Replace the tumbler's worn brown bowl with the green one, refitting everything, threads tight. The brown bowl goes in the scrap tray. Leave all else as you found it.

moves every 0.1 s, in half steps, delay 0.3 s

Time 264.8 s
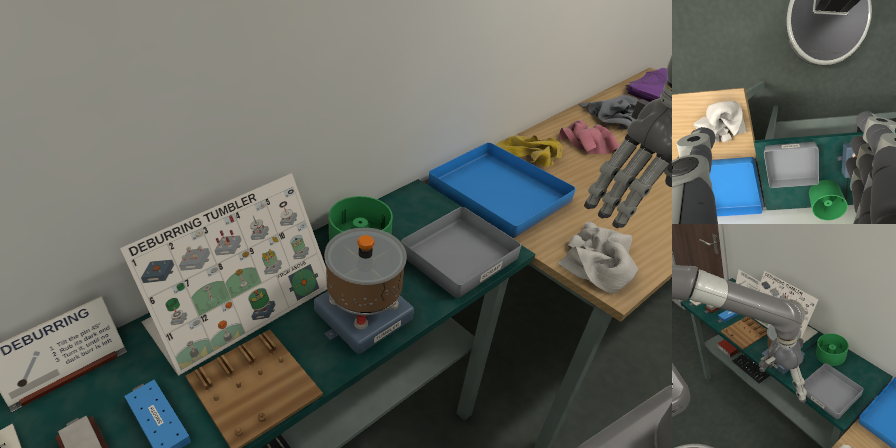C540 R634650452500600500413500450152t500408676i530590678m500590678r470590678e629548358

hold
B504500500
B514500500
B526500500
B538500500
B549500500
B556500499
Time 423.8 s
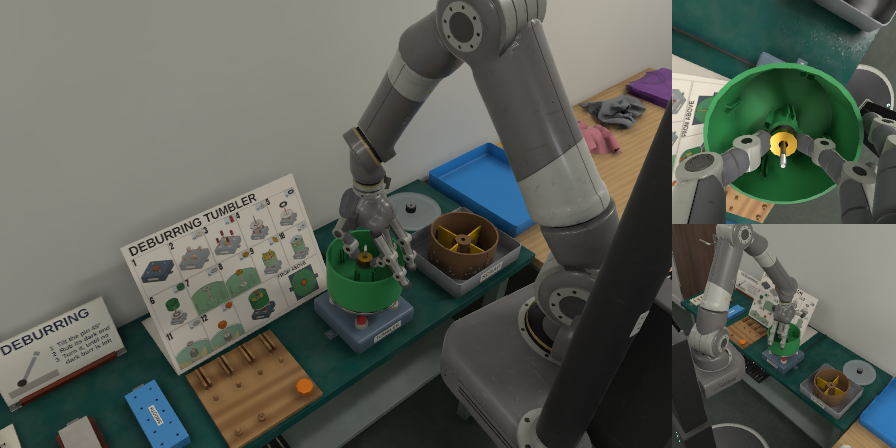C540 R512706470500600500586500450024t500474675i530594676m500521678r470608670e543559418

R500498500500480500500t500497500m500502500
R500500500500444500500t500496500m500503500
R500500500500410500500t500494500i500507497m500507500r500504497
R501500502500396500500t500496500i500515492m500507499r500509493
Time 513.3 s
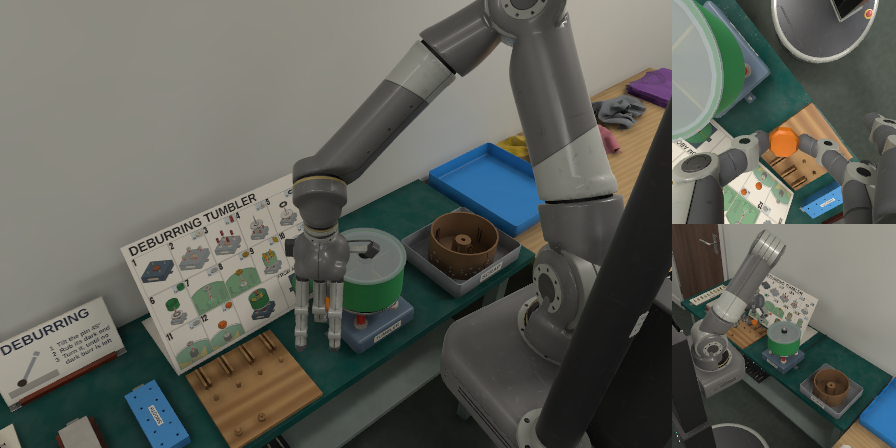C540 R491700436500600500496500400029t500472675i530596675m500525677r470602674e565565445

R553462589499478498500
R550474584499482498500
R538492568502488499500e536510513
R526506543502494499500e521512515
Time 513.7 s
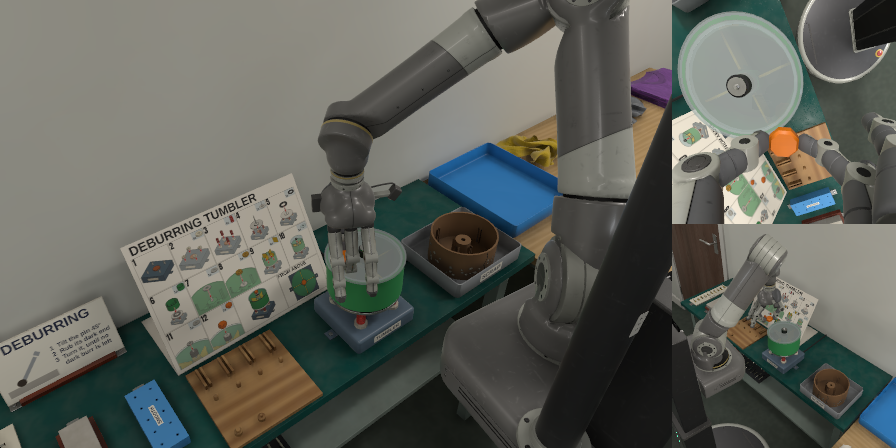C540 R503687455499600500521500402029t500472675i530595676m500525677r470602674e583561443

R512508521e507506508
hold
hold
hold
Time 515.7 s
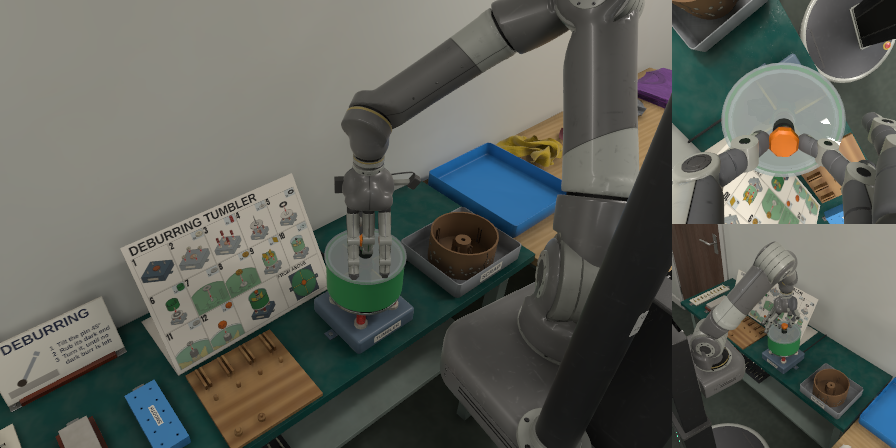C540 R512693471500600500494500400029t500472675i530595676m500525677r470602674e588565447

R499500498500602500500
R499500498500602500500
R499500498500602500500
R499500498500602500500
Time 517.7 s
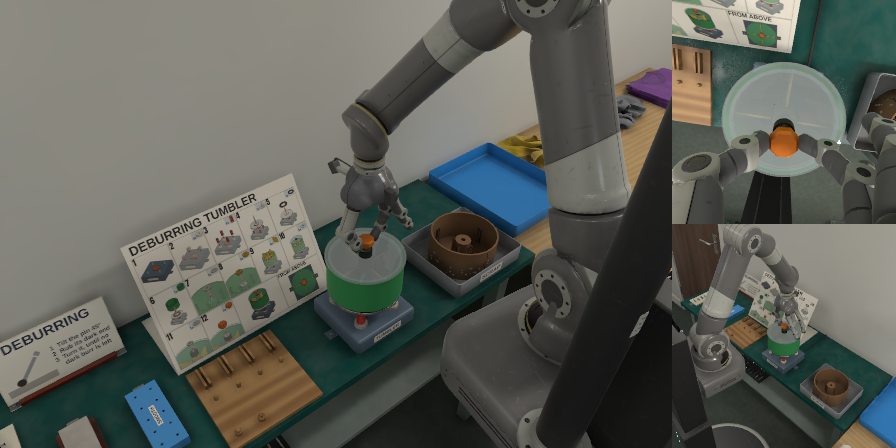C540 R512693471500600500579500562029t500473675i530595676m500525677r470602674e564554425

R501498502500602500500
R501500502500602500500
R500500500500594500500
R500498500500558500500
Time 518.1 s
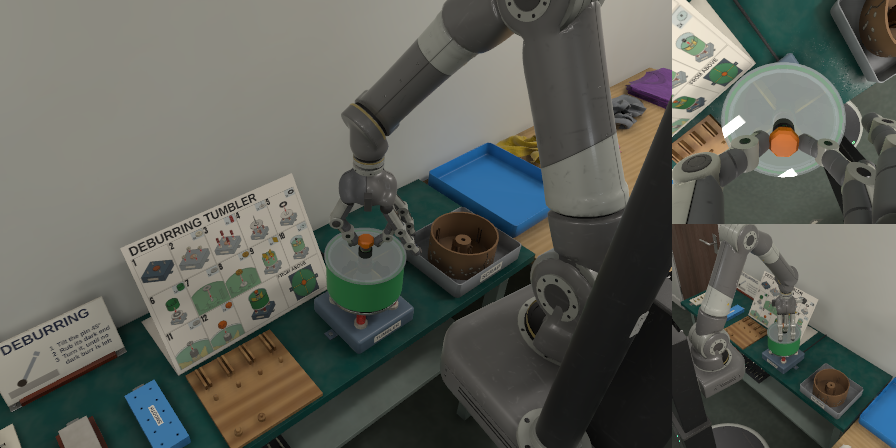C540 R512693471500600500599500486029t500473675i530595676m500525677r470602674e561553422

hold
hold
hold
R501498502500498500500t500513496m500480493r500503498
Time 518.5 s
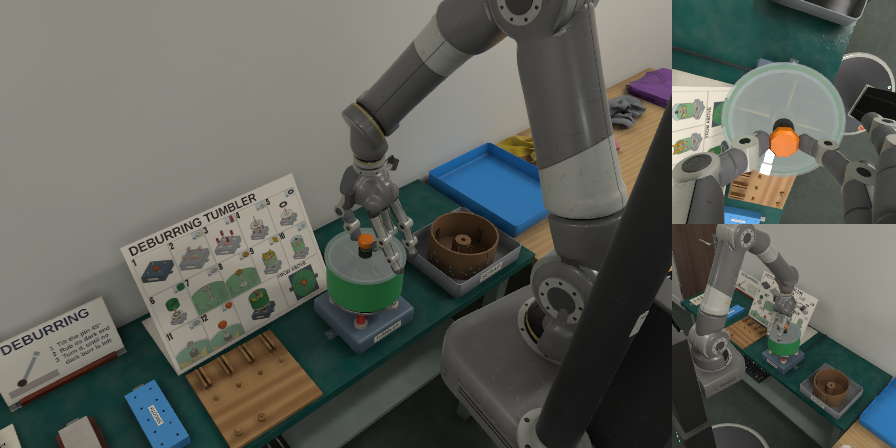C540 R512693471500600500577500436029t500473675i530595676m500525677r470602674e558553419

R500498500500496500500t500501500m500499500r500501500
R500498500500492500500t500499500m500501500
R500500500500482500500t500497500m500502500
R502500499500448500500t500497500m500502500
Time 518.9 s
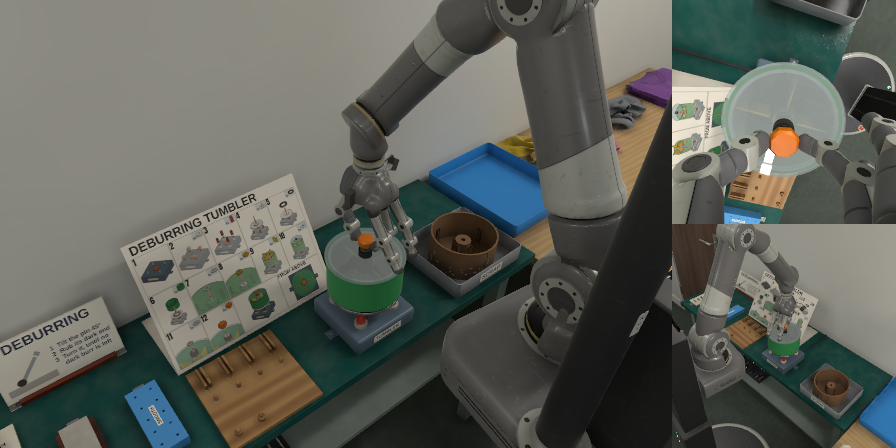C540 R512693471500600500578500437030t500472675i530595676m500525677r470601675e558553420

R502498499500414500500i500502499m500502500
R500498500500400500500t500498500i500505498m500502500r500504498
R500500500500398500500i500513493m500502500r500510494
R500502500498398501500i500519489m500502500r500511493e520502518
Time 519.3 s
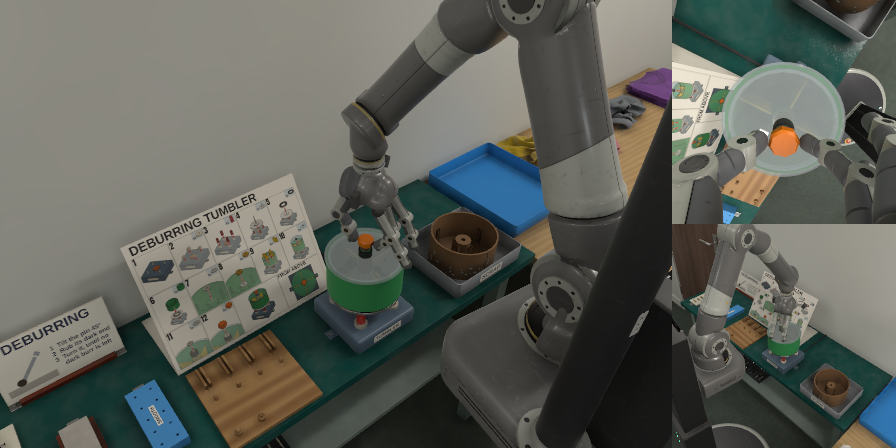C540 R512693471500600500593500463036t500469675i530595676m500528678r470602674e559553420

R501500502498398501500t500499500i500519488r500514489
R501500502500398500500t500499500i500516489r500511491
R500500500501396502500i500510492r500509492
R497500499500394500500r500509493
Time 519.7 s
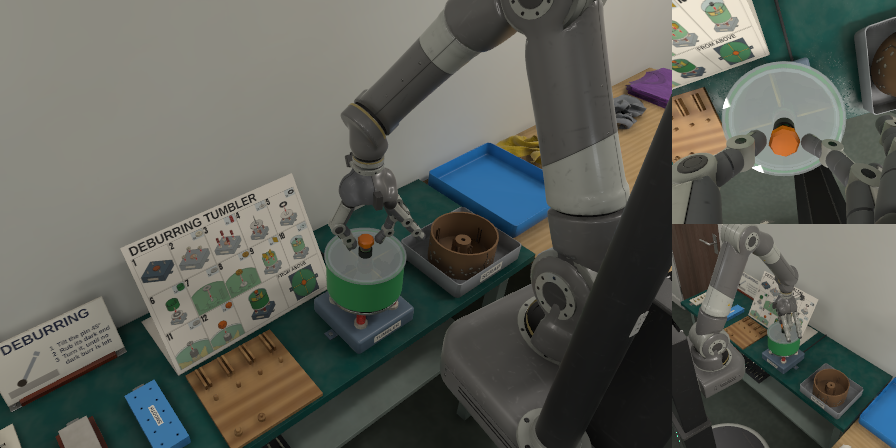C540 R512693471500600500592500540040t500468675i530610668m500531678r470612667e562553423

R500500500500394500500i500502498
R501500502498394501500i500505496r500507494e522506522
R500500500498394501500i500505496
R500500500500394500500r500504496
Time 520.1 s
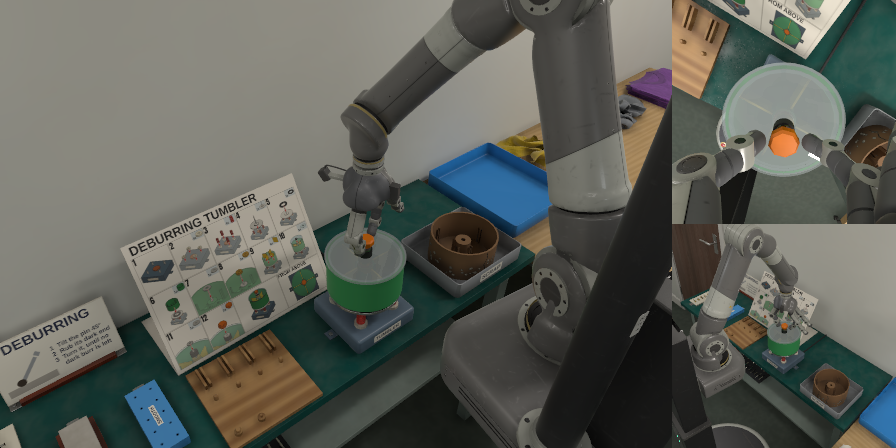C540 R512693471500600501533499594041t500467675i530620661m500531678r470618663e566554426

R500500500500394500500
R499500498500394500500r500503497
R500500500500394500500r500505496e523510523
R500500500500394500500
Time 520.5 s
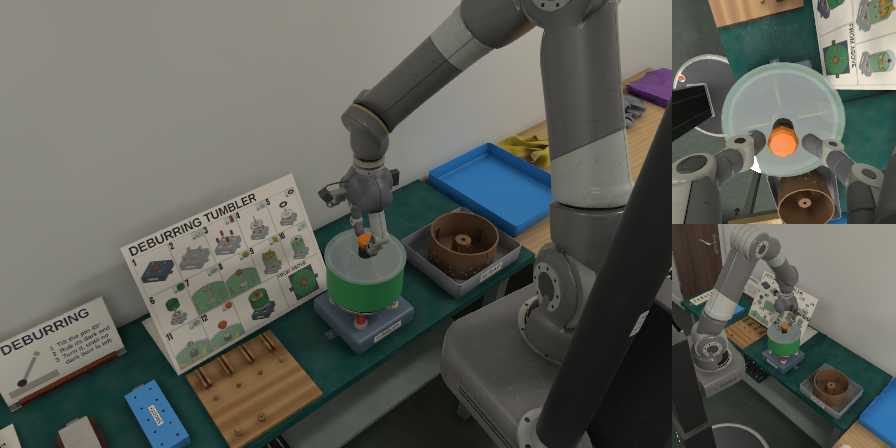C540 R512693471500600500453500588041t500467675i530624658m500531678r470622659e570555430

R500500500500394500500r500502498
R502500499500394500500
R502500499500394500500
R500500500499394498500e525516530
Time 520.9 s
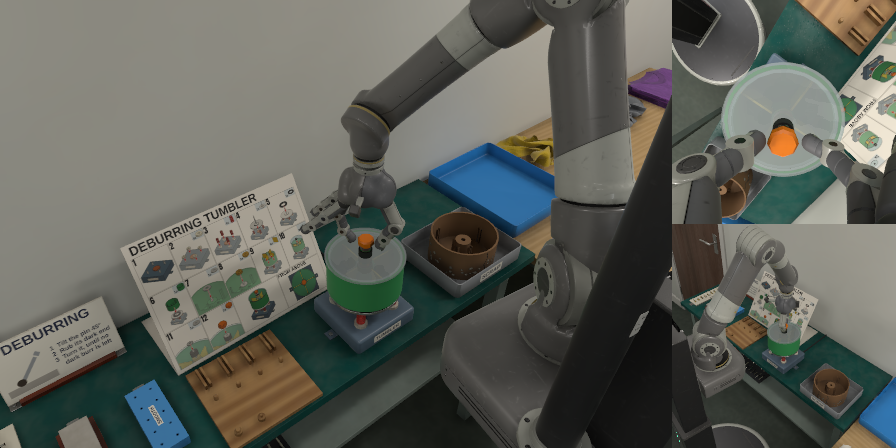C540 R512693471500600500403500525041t500467675i530623658m500531678r470625657e575557434

R500500500499394498500
R500500500500394500500
R501500497500394500500
R502500499500396500500
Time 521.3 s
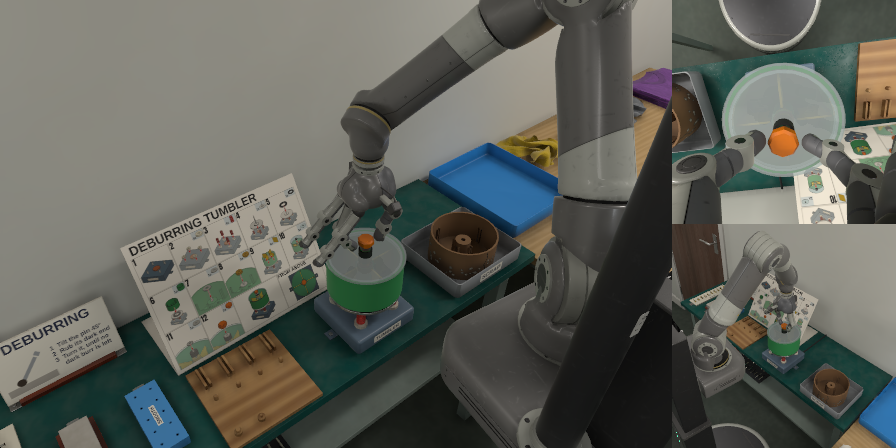C540 R512693471500600500417500445041t500467675i530623658m500531678r470625657e580559440

R500500500500398500500
R500500500500426500500e521516523
R500500500500470500500
hold
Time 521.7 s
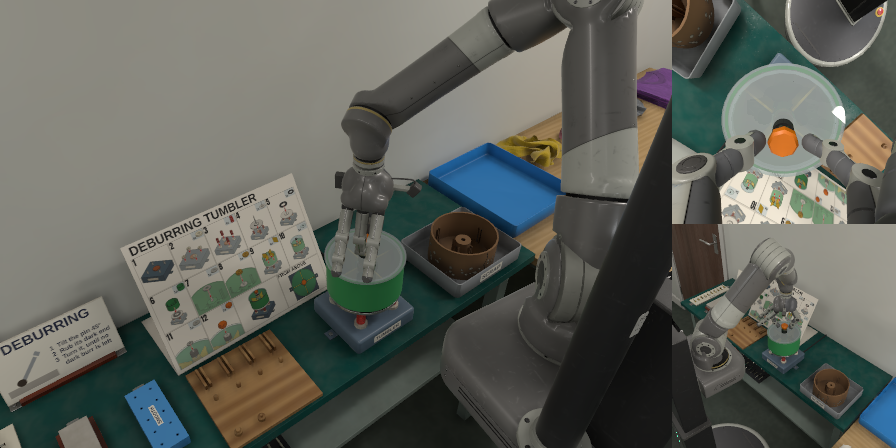C540 R512693471500600500483500401041t500467675i530623658m500531678r470625657e585563445

R499500498500500500500
hold
hold
Rt500504500m500496500
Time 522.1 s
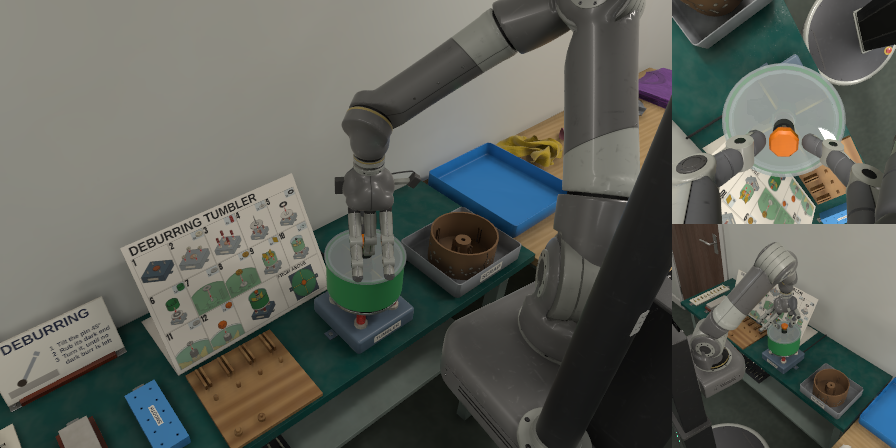C540 R512693471500600500507500400041t500467675i530623658m500531678r470625657e588565448

hold
Rt500504500m500496500
Rt500501500m500496500
Rt500499500m500496500
Rt500500501m500499500
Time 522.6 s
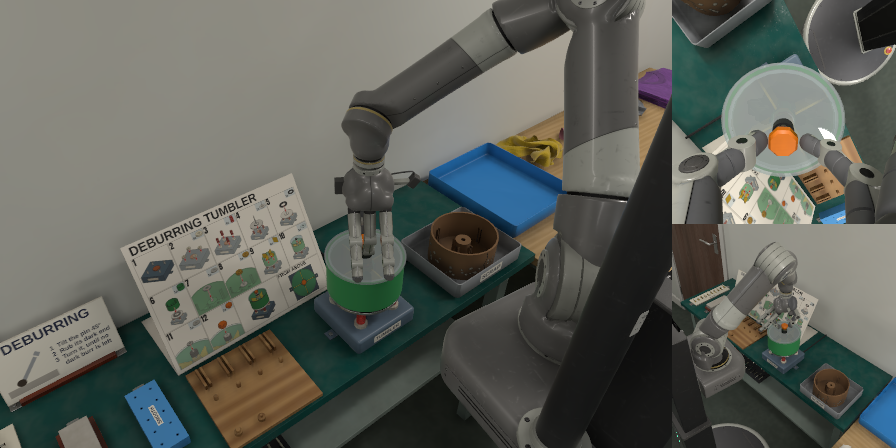C540 R512693470500600500507500400035t500469676i530623658m500528678r470625657e588565448

Rt500511497i500499501m500485495r500496503
Rt500521493i500496504m500471488r500493506
Rt500527489i500492507m500462482r500493506
R500500500i500491507r500492506
R500500500500528500500t500526490i500492506m500462482r500492506
R500500500500572500500i500492506r500492506
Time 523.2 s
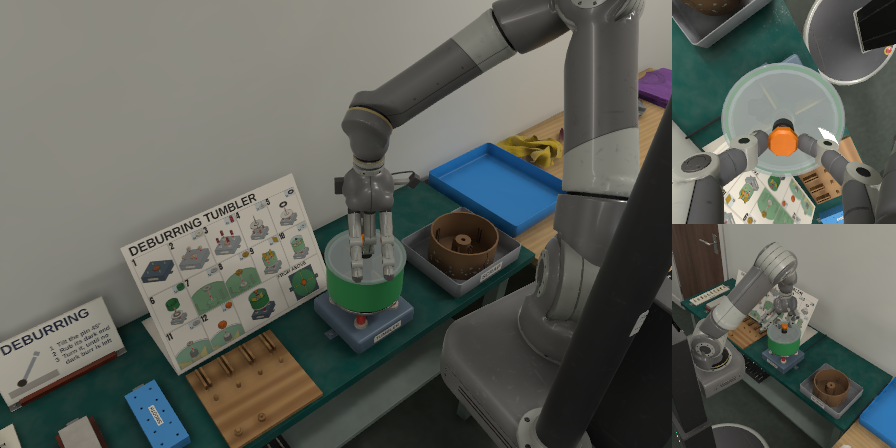C540 R512693470500600500507500400029t500472675i530621661m500524677r470620661e588565448

R500500500500598500500i500492505r500492505
R499500498500606500500r500492505
R499500498500606500500i500497502r500492505
R499500498500604500500i500495503r500492505
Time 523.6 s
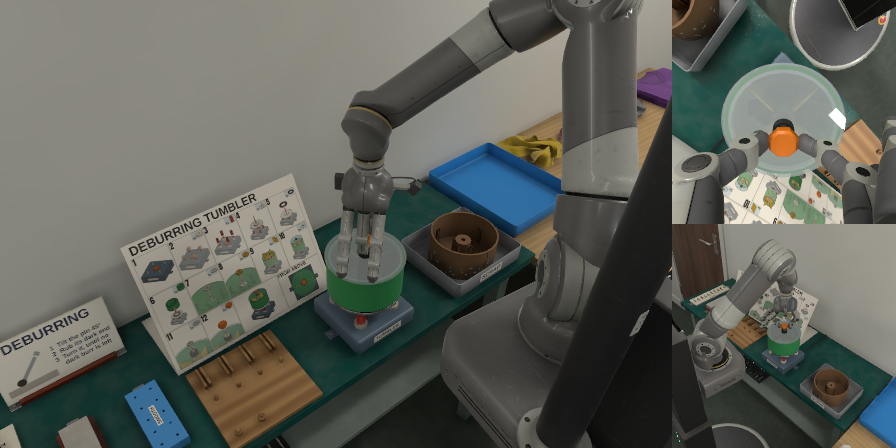C540 R512693471500600500471500404029t500472675i530611668m500524677r470611668e586563446

R499500498500604500500
R499500498500604500500i500498501r500497501e478490478
R499500498500606500500i500499500
R499498498500606500500i500499500r500499500
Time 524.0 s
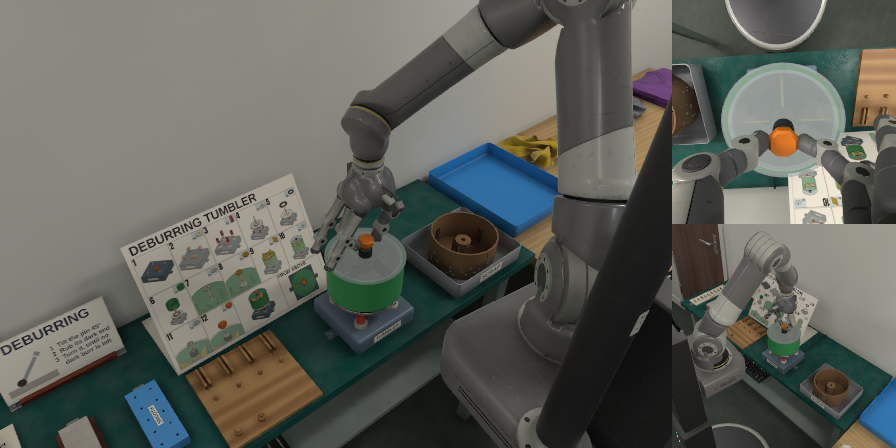C540 R512693471500600500410500456029t500472675i530604672m500524677r470601674e580559440

R499500498500604500500i500497501r500497501
R500500500500604500500i500496502r500496502
R499500498499604498500i500496502e482494485
R497500499499604498500i500496502
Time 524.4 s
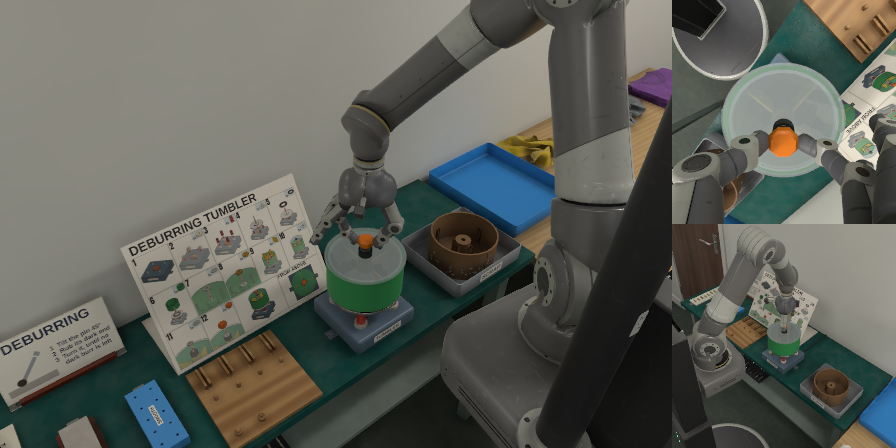C540 R512693471500600500407500536029t500472675i530601673m500524677r470599675e575557435

R500500500500604500500
R500498500502604499500
R500498500500604500500
R500500500500606500500
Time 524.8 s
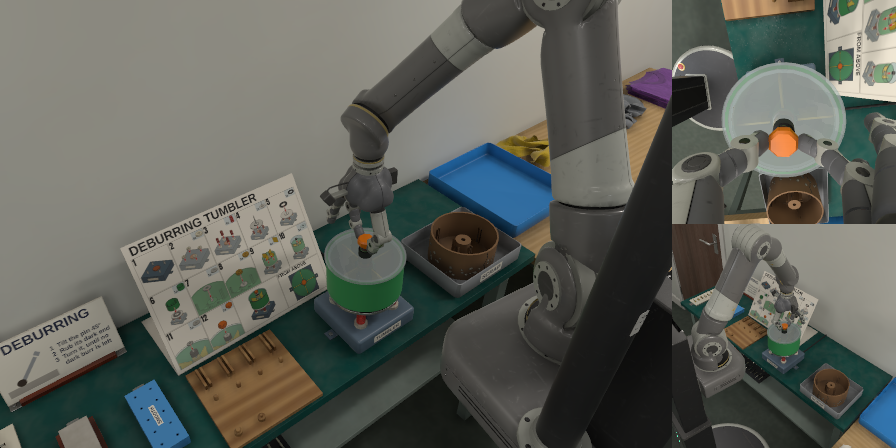C540 R512693471500600500462500592029t500472675i530597676m500524677r470595676e571555431

R499500498500606500500
R499500498500604500500e488498491
R500498500500604500500
R500498500500604500500
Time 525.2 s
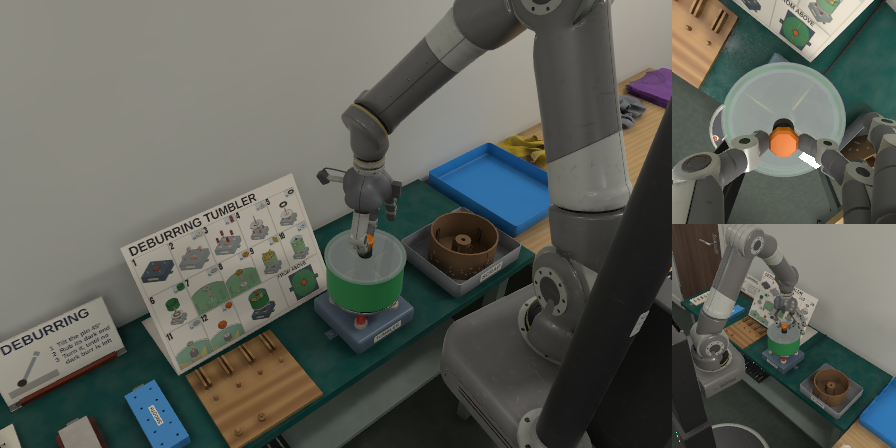C540 R512693471500600500541500591029t500472675i530596676m500524677r470595677e566554426

R499500498500604500500
R500500500500604500500
R500498500500604500500
R500498500500606500500
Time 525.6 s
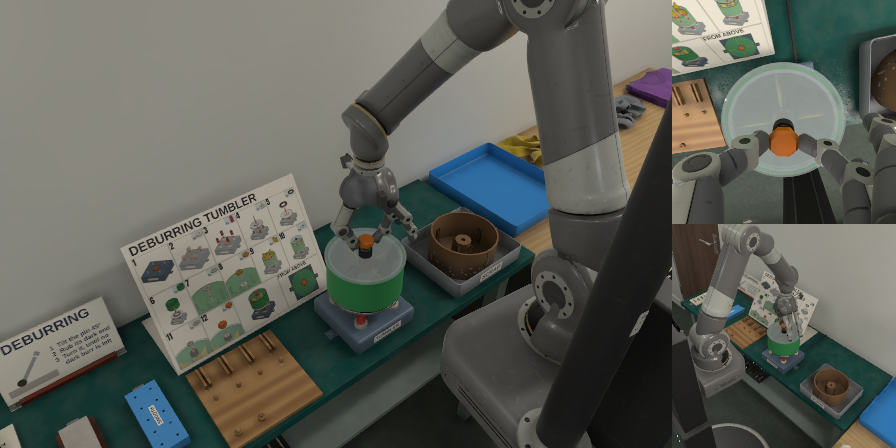C540 R512693471500600500595500532029t500472675i530596676m500524677r470595677e563553424

R499500498500600500500
R499500498500588500500
R500498500500576500500
R500498500500544500500
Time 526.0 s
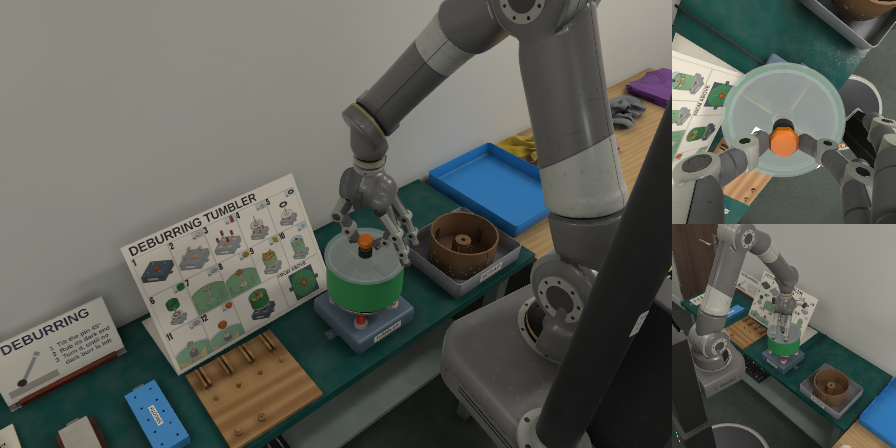C540 R512693471500600500588500453029t500472675i530596676m500524677r470595677e559553420

R500498500500514500500
hold
hold
R500498500500496500500t500513496i500499500m500480493
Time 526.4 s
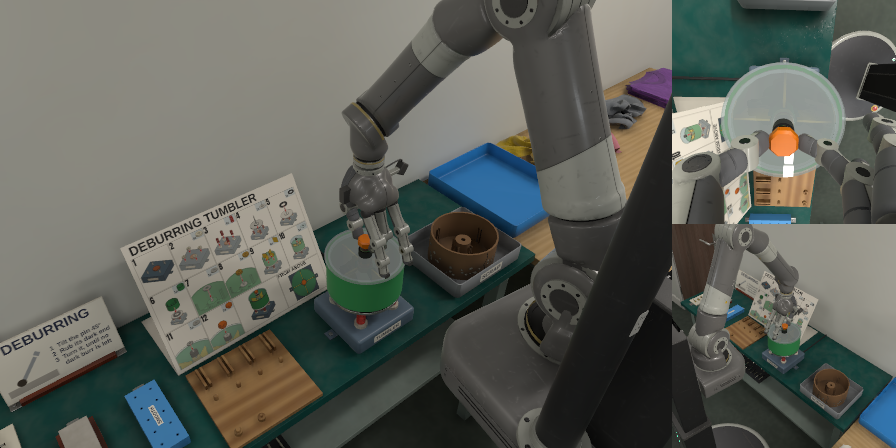C540 R512693471500600500559500419029t500472675i530596676m500524677r470595677e557553418

R500500500500494500500t500499500i500501500m500499500
R500500500501492502500t500499500i500501500m500501500e496500493
R500500500501482502500t500497500m500502500e495500491
R499500498500448500500t500497500i500499500m500503500
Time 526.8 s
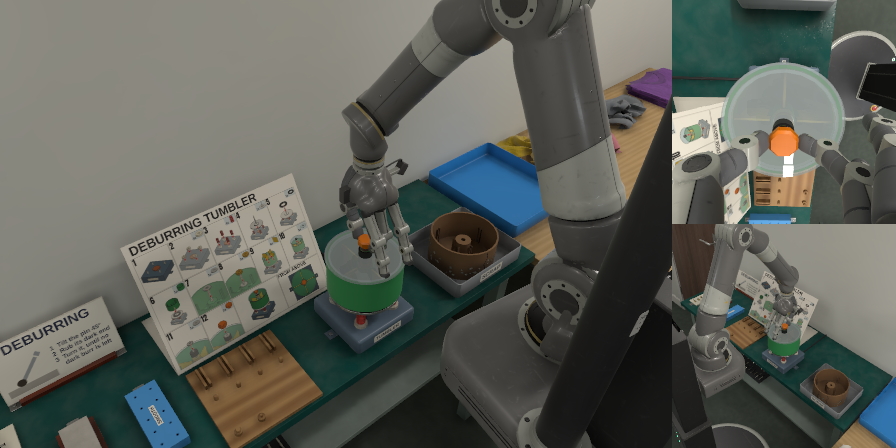C540 R512693471500600500560499420030t500472675i530595676m500525678r470595677e557553418

R500500500500414500500t500497500
R503500501500400500500
R503500501500400500500i500512493m500502500r500512493
R500500500500400500500i500518489m500502500r500517491
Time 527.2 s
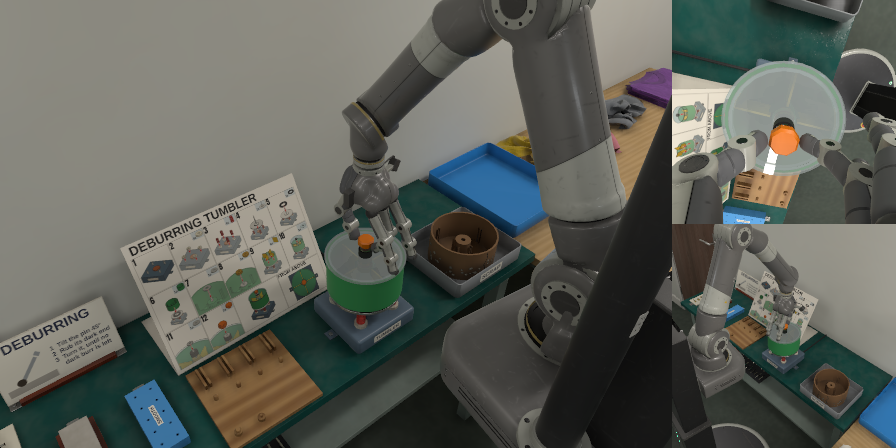C540 R512693470500600500581500441036t500469675i530596676m500528678r470595677e556553418

R500500500500398500500t500499500i500519488r500523486
R501500502500398500500i500517488r500517488
R500500500500398500500i500512491r500510492e520502518
R498500501500398500500i500508494r500505496
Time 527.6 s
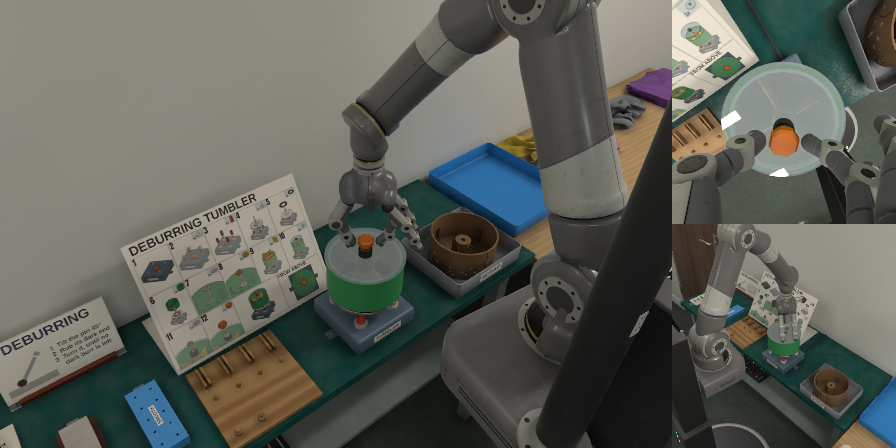C540 R512693471500600500599500516040t500467676i530609669m500531678r470608670e559553420

R501500502498400501500
R500500500498398501500r500505496
R500500500500396500500r500503497
R500500500500394500500r500502498
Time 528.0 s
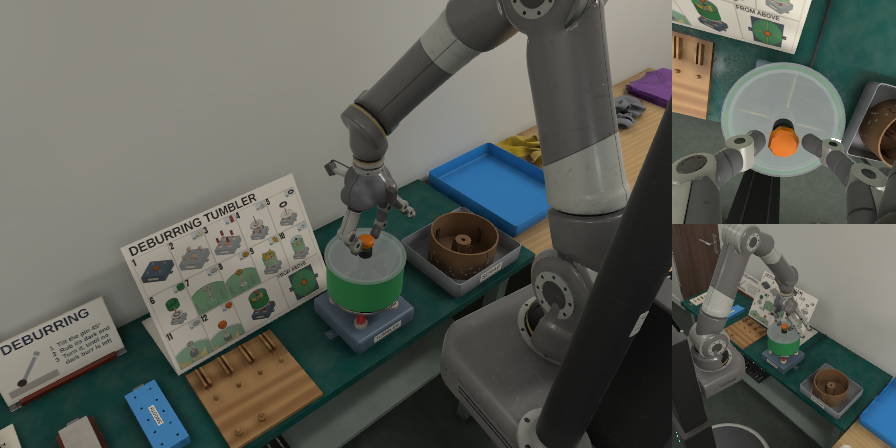C540 R512693471500600500558500582041t500467676i530624657m500531678r470620661e563554424

R500500500500394500500r500502498
R500500500500394500500r500504496
R499500498498394501500
R499500498498394501500e522506522
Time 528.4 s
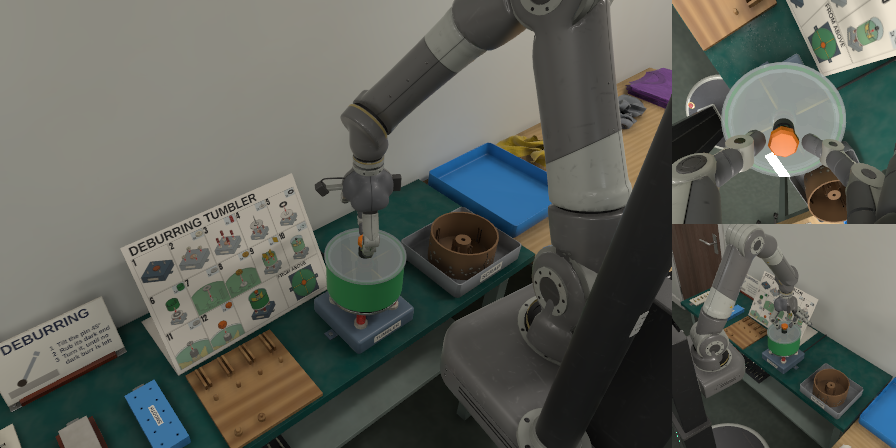C540 R512693471500600500480500598041t500467676i530624657m500531678r470622660e566554427

R500500500500394500500
R500500500500394500500
R500500500500394500500
R500500500500394500500
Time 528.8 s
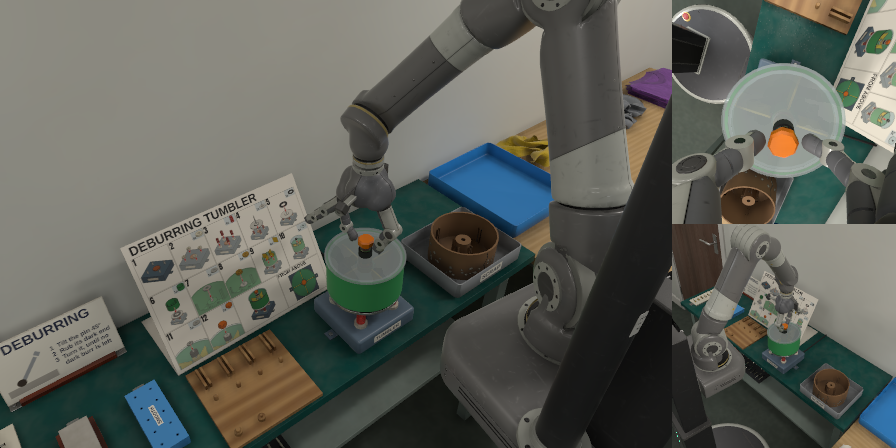C540 R512693471500600500414500551041t500467676i530624657m500531678r470622659e570555430

R502500499500394500500e527512526
R502500499500394500500
R500500500500394500500
R500500500500394500500
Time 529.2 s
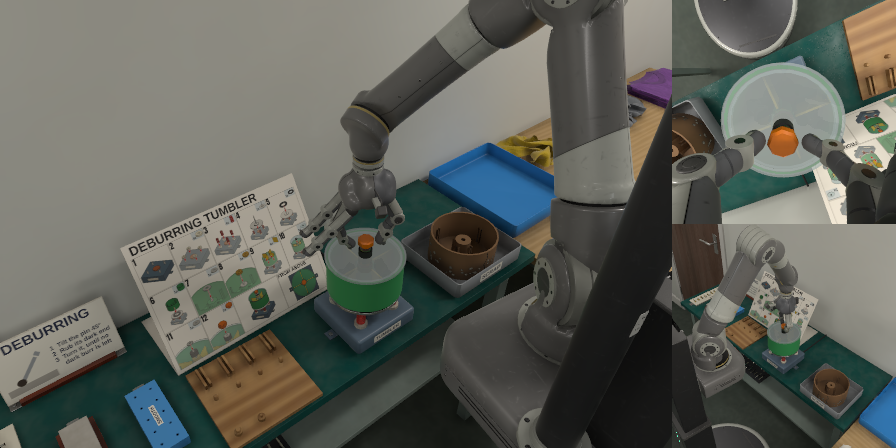C540 R512693470500600500404500471041t500467676i530624657m500531678r470622659e575557435

R500500500500394500500
R502500499500396500500
R502500499500398500500
R500500500500398500500
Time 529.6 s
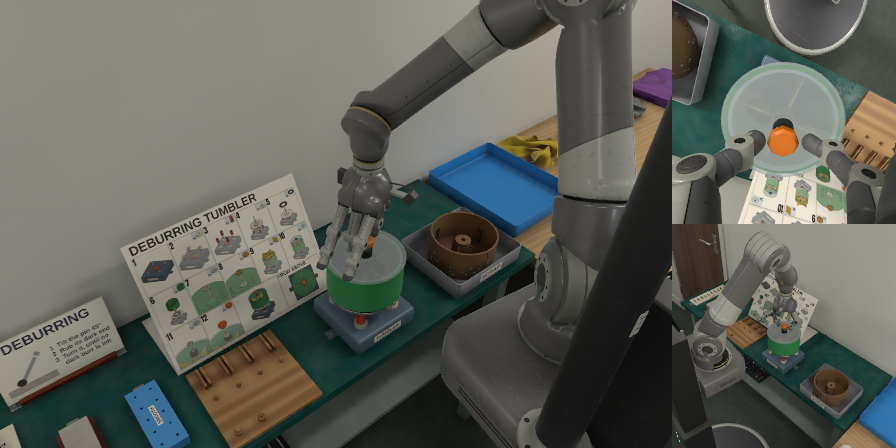C540 R512693471500600500457500410041t500467676i530624657m500531678r470622659e581559440

R500502500499398498500e535532540
R501500502500416500500e546542550
R501500502500456500500
hold
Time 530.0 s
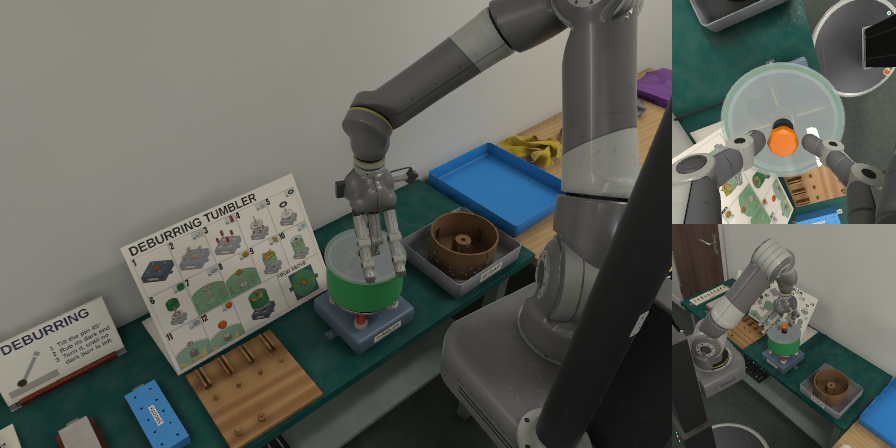C540 R512693470500600500536500407041t500467676i530624657m500531678r470622659e586563445

hold
hold
Rt500504500m500495500r500503497
hold
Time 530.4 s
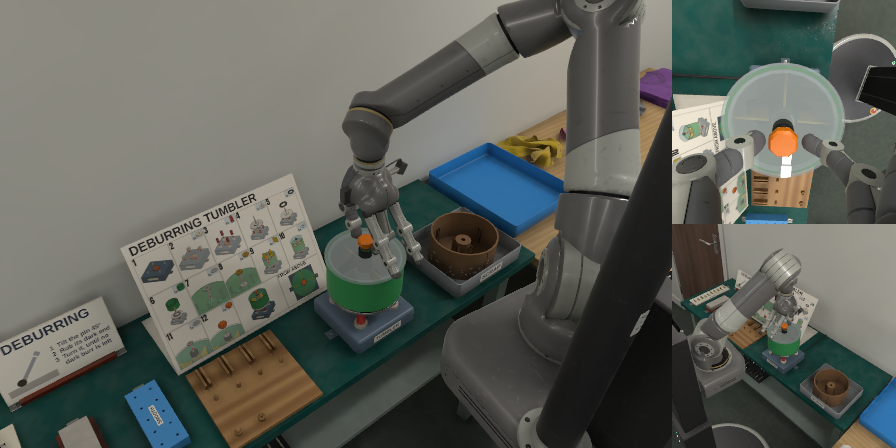C540 R512693470500600500562500421041t500467676i530624657m500531678r470622659e592568452

Rt500504500m500495500
Rt500504500m500495500r500503497
Rt500502500m500496499
Rt500511497i500498502m500482494r500501499
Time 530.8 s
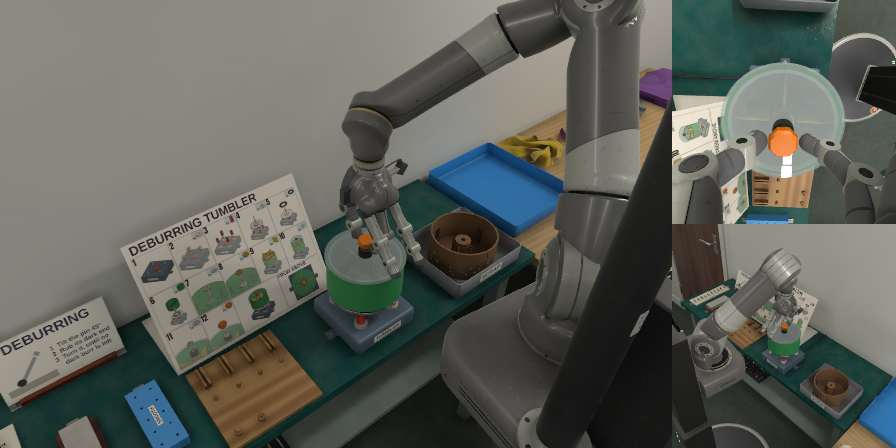C540 R512693470500600500561500421035t500469676i530624657m500527678r470621660e591568452

Rt500521492i500494505m500468486r500498502
Rt500526489i500491508m500462481r500494505
R500498500500516500500t500525490i500492507m500463482r500492506
R500498500500556500500t500526490i500492506m500462482r500492506e494492490
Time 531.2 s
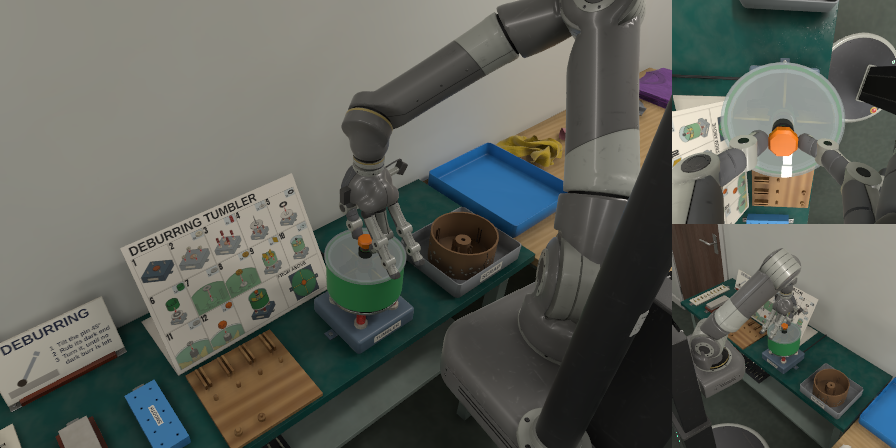C540 R512693470500600500561500421030t500471676i530623658m500525678r470620661e591568452

R500498500500588500500i500492505r500494504
R500498500500598500500r500495503
R499498498500600500500i500499500r500495503
R499498498500602500500i500503498r500494503
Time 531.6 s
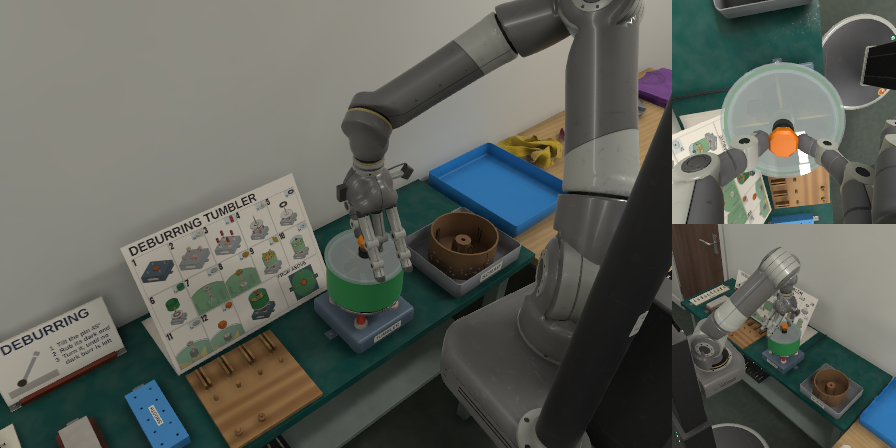C540 R512694470500600500536500407029t500472675i530611668m500524677r470612668e591568451

R499498498502604499500r500494503e478480476
R499498498502606499500i500505497r500494503
R499498498500606500500r500494503
R499498498500604500500r500494503
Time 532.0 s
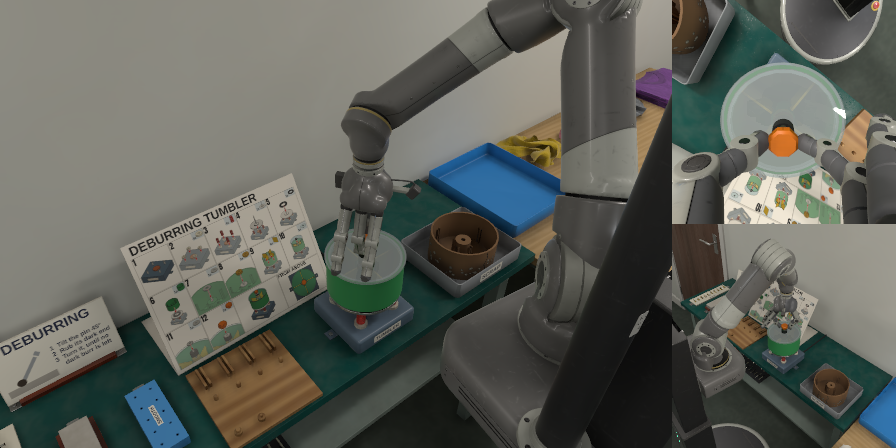C540 R512694471500600500459500409029t500472675i530603673m500524677r470604672e586563445

R499498498500604500500
R499498498500604500500r500496501
R499498498500606500500
R499498498502604499500e479490480
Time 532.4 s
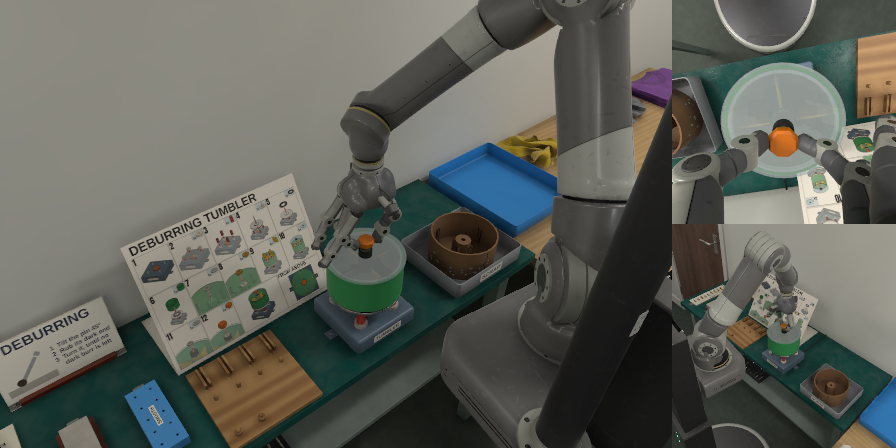C540 R512694471500600500405500468029t500472675i530608671m500524677r470598675e580560440

R499498498502604499500
R499498498500604500500
R499498498500606500500
R499498498500606500500
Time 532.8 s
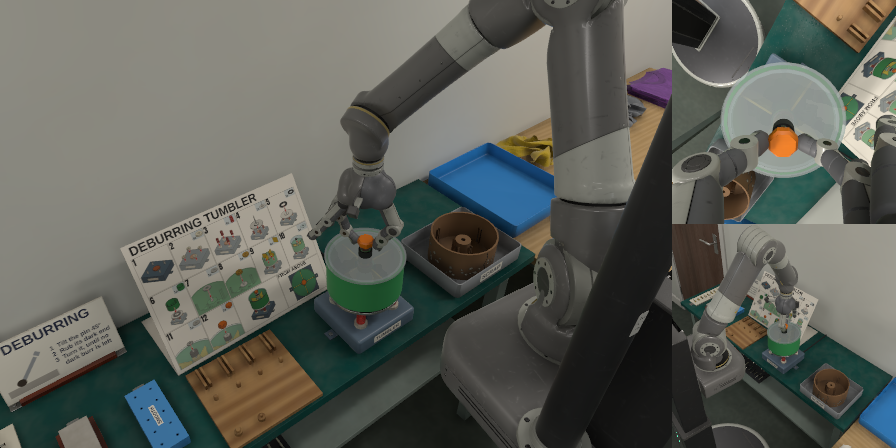C540 R512694471500600500412500547029t500472675i530608670m500524677r470594676e575557435

R497498499500604500500
R497498499500604500500
R497498499500604500500
R497498499500604500500e488498488
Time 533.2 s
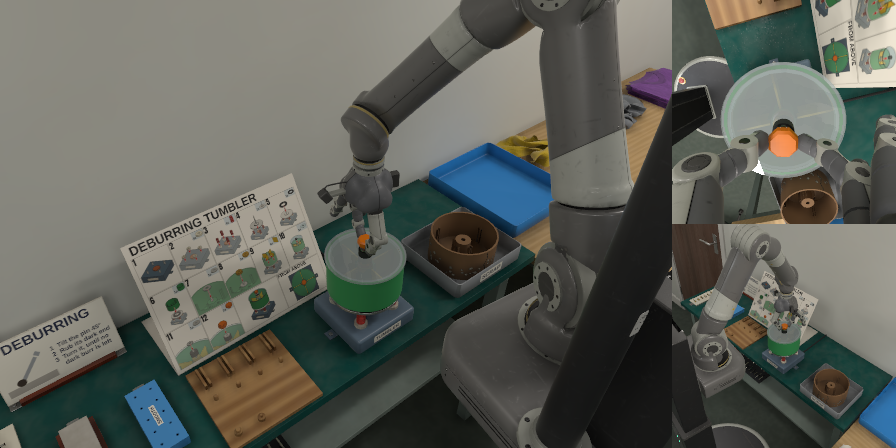C540 R512694471500600500474500597029t500472675i530608670m500524677r470594676e570555430

R497498499500604500500
R500498500500604500500
R498498501500604500500
R498498501500606500500
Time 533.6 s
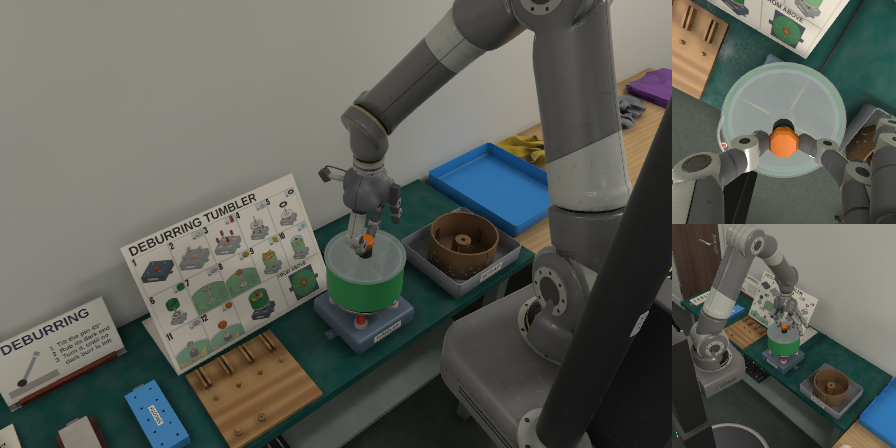C540 R512694471500600500553500585029t500472675i530608670m500524677r470594676e566554427

R500498500500604500500
R499498498500604500500
R500498500500596500500
R500498500500556500500
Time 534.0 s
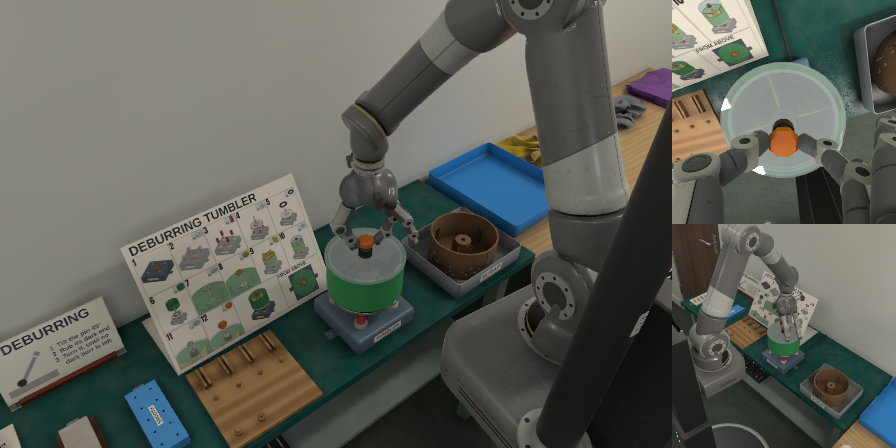C540 R512694471500600500598500519029t500472675i530608670m500524677r470594676e562554423

hold
hold
hold
hold
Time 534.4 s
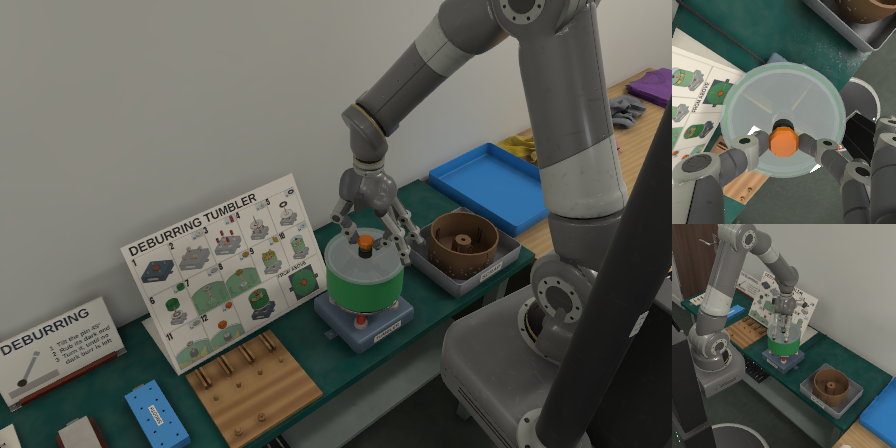C540 R512694471500600500594500465029t500472675i530608670m500524677r470594676e559553421

hold
R500496500
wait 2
R500496500501498502500t500518494m500472489
R500496500501496502500t500505499m500491498
R500496500500492500500t500499500m500501500
R500498500500482500500t500498500m500502500
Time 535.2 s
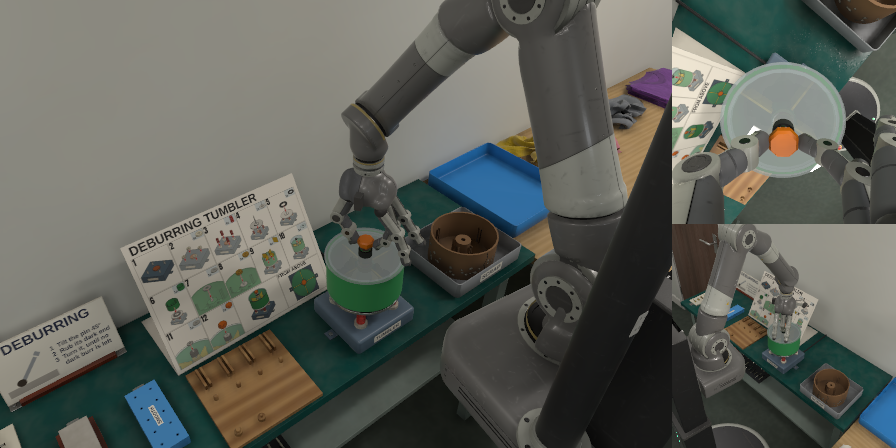C540 R512694471500600500594500465029t500472675i530608670m500524678r470594676e559553421

R500498500500448500500t500497499m500503499
R501498502500414500500t500497499m500502499e518500515
R501500502500400500500t500497500i500501499m500503500r500502499
R501502502498396501500t500499500m500502500
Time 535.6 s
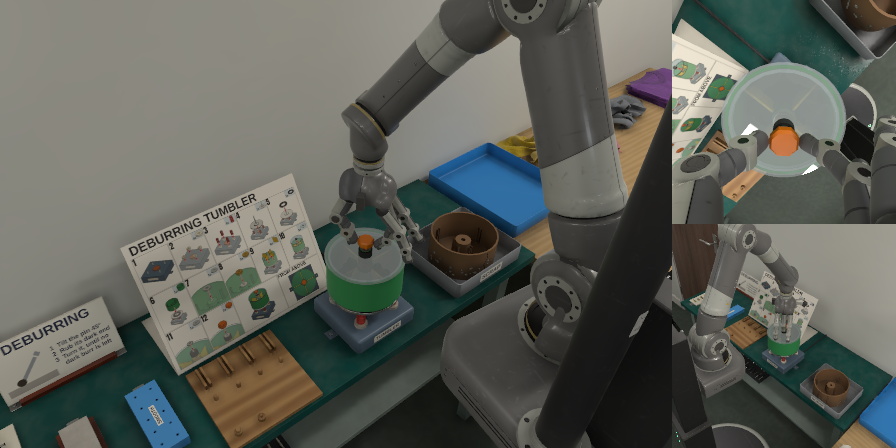C540 R512693471500600500598500478034t500470676i530608670m500528678r470594676e560553421

R499500498498396501500i500507495m500502500r500515492
R500500500500398500500t500499500i500514489r500520489
R500500500500398500500r500517490
R500500500500398500500t500499501i500508494r500515489e520504518
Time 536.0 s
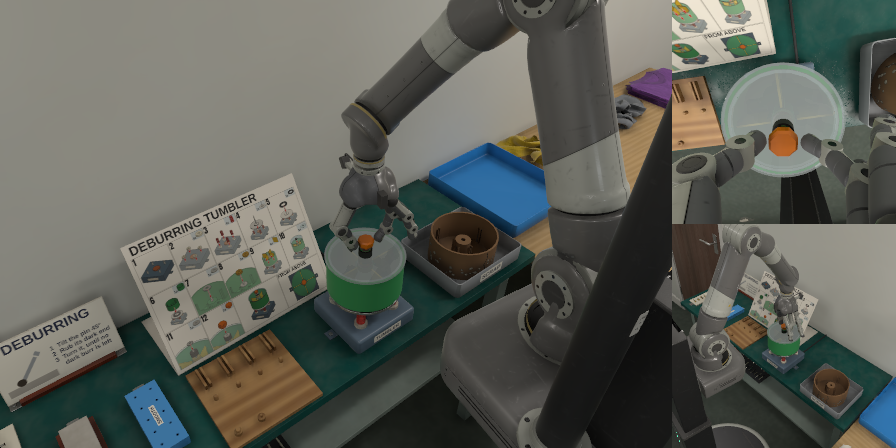C540 R512693471500600500585500553039t500468675i530606672m500530678r470596675e563554424

R500500500500398500500r500510492
R500500500498398501500i500505496r500508494
R500500500498396501500i500505496
R500500500500396500500i500505496r500502498
